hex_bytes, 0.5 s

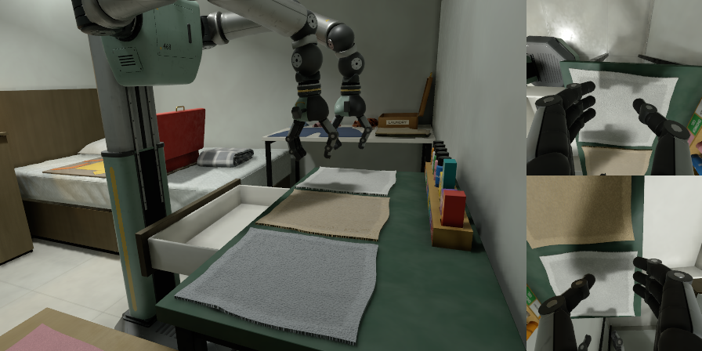R 124 170 868, 6 100 3, -90 4 44, 56, tips 0 -38 145, 23 36 147, 0 36 146, -23 36 146. L 258 179 1028, -1 100 1, 90 1 -44, 55, tips 0 37 145, 23 -36 146, 0 -36 146, -23 -35 146. Base. Camera 1121, -1 25 97, 100 5 0

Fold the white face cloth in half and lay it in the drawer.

77E5309C079C8737FB8DA8008008008008008008008008008008008007CE9189838008008008F5800800800800800800800800800800800800800800800
